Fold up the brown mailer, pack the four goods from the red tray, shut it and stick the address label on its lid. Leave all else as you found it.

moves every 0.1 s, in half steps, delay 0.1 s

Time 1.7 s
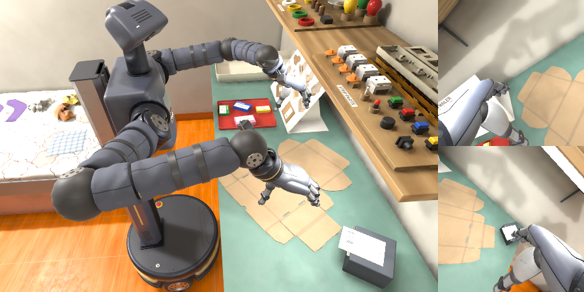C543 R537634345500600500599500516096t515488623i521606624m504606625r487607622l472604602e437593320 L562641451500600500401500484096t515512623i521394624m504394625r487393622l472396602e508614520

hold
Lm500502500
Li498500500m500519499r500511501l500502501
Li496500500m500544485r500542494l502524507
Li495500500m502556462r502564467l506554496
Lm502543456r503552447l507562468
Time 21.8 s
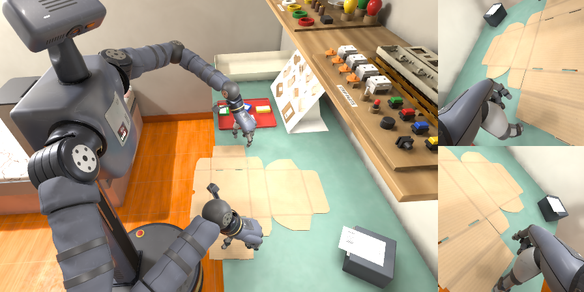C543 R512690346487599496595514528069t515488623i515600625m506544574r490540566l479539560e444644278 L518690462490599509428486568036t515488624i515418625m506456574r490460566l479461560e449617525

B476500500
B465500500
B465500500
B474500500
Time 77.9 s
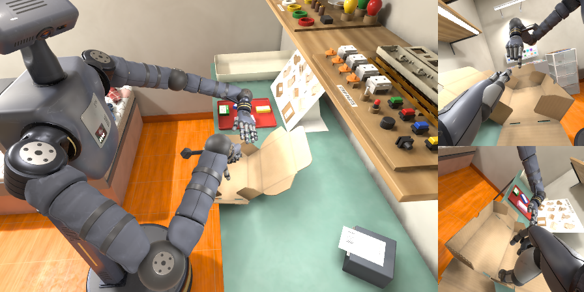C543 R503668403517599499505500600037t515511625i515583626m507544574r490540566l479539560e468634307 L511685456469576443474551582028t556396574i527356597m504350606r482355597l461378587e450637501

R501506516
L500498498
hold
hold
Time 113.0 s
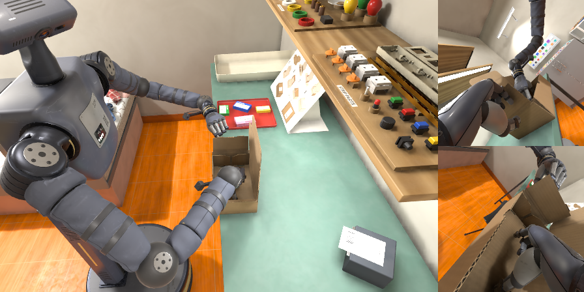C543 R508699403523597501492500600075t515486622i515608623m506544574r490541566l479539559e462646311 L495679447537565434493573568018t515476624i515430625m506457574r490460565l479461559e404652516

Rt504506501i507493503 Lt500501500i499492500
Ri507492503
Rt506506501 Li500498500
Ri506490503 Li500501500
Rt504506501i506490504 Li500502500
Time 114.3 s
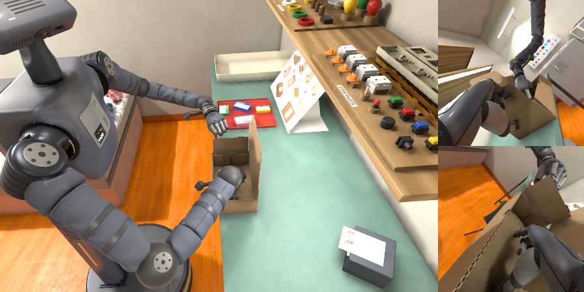C543 R508699403523597502492500600075t515485621i515607623m506544574r490541566l479539559e462646311 L495679448538565434493573568021t515478624i515428626m506457574r490460566l479461559e404652516

Ri506485504
Rt503507502i505484505
Li500499500
Ri505485504
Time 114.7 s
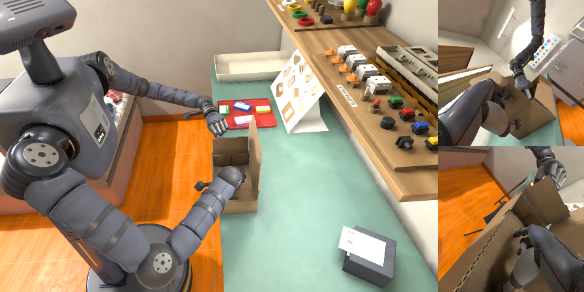C543 R508699403522597502492499600075t515485621i516606623m506544574r490541566l479539559e462647311 L495679447538565434493573568020t515478624i515430625m506457574r490460566l479461559e404652516

Rt504508502
Li499499500
Rt504509502 Li499498500
hold
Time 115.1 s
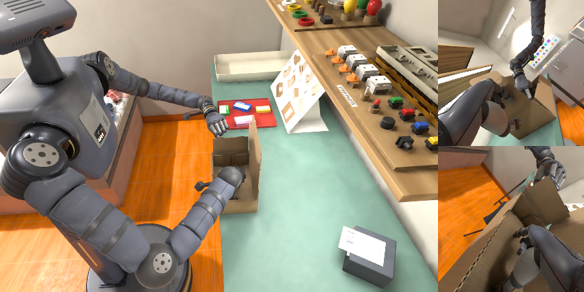C543 R508699403522597503492499600075t515485621i516606623m506544574r490541566l479539559e462647311 L495679447538565434493573568020t515478624i515429625m506457574r490460566l479461559e404652516

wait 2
Li500498500
Ri504485504
hold
L512502498500502500500i500498500
L532504491498506500500
L545506484496508500500
L547508478496508500500i499498501
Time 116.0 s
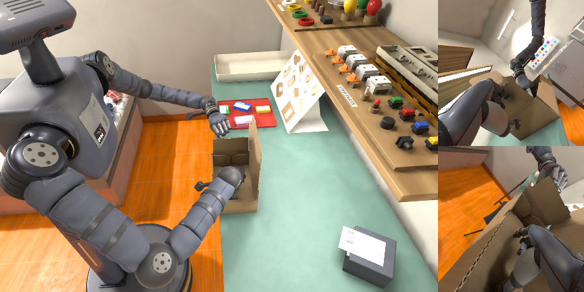C543 R508699403523597503492499600075t515485621i515606623m506544574r490541566l479539559e462647311 L499679446536564432495574567021t515478624i515428625m506457574r490460566l479461559e408654514

Rt504509503 L537510471498506500500
L519514459
L508516458506500502500e514502492
R496534490496498504500 L505520464520500503500
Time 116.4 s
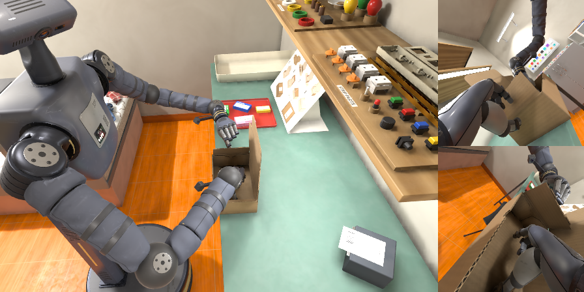C543 R508699403522597503492499600075t515484621i515605624m506544574r490541566l479539559e462647311 L504681440534563430498575566020t515478624i515429625m506457574r490460566l479461559e416657508

Rt505511503 L505520472532500501500
Rt504510503 L503516480538500501500i500498500
Rt504510502 L504512488538500503500
Rt504509502 L504512492538498503500i501500500
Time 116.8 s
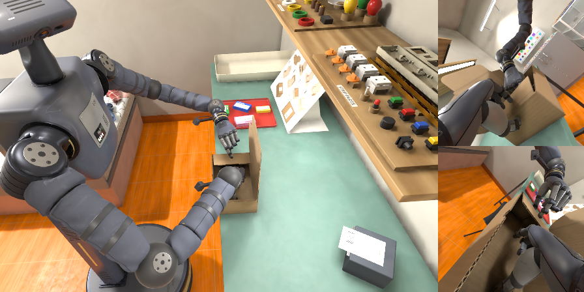C543 R508699403522597503492499600075t515485621i515605624m506544574r490541566l479539559e462647311 L505684435533578447497557582022t515478624i514426626m506457574r490460566l479461559e420653511

Rt504508502 L504514494538498501500i501501500
L504514494538500501500
Rt504507501 L504514496538502503500
Rt504507501 L504514498538500503500i500502500
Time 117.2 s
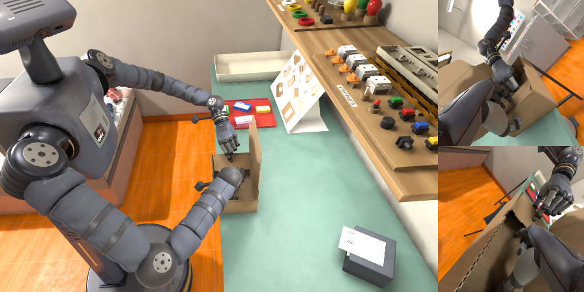C543 R508699403522597503492499600075t515485621i515606623m506544574r490541566l479539559e462646311 L505687434533590471497532595021t515478624i515426626m506457574r490460566l479461559e425645515

L504518498538500503500t500499500
Rt504508502 L504522494538500503500t501495499i501506499m500500499r500500499
L506526492538500503500t500492499i501508499m500500497r500500497l500500498e543486480
L506526492536500503500t500493499
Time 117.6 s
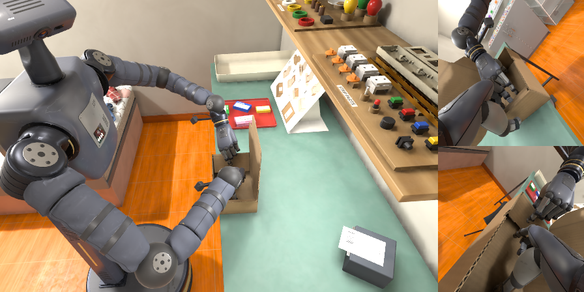C543 R508699403522597502492499600075t514485621i515606623m506544574r490541566l479539559e462646311 L504689435532595494496508600020t515477624i515427625m506457574r490460566l479461559e433640514

L506524496530500503500t500496499m500500497r500500497l501500497
L504520502520500501500t501496499i501505499m500500497r500499498
L504516504510500502500t501494499i501506499m500500497r500499498l500499498
L504510504504500502500t501494499i501506499m500500497r500499498l500499498
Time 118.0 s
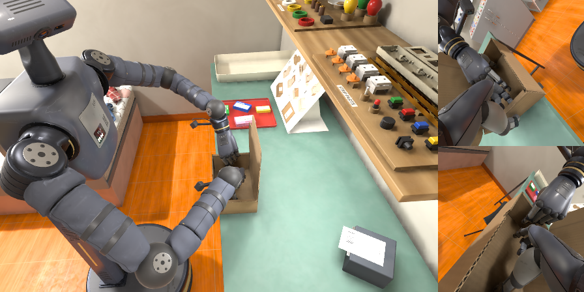C543 R508699403522597502492499600075t514485621i515606623m506544574r490541566l479539559e462646311 L505693434531594515496485599011t515471623i516434624m506456569r490459562l479461556e440639510

Lt501493499i501506499m500500497r499500497
Lt501492498i501508498r499500497l500499498
Ri505485504 Lt501490498i501510498m500500497r500499498l500499498
Lt501489497i501511497m500499498r500499498l500499498
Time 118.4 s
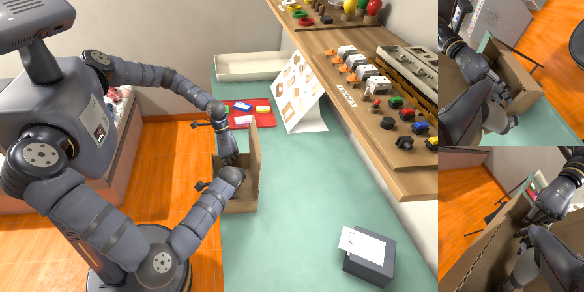C543 R508699403522597503492499600075t514485621i515606623m506544574r490541566l479539559e462646311 L505693434531594516496484599009t515470623i516434624m506456566r490459559l478459553e440639509

Lm500499498r500499498l500499498
Lt501488497i502513497r500499498
Lt502487496i503514496r500499500
L502508504t502485496i503515496m500500501r500500501l501501501
L502510506t502484495i502516495m500501502r500501502l501501502
L502510506t502483495i502517495
L502508506t502483494i503518494
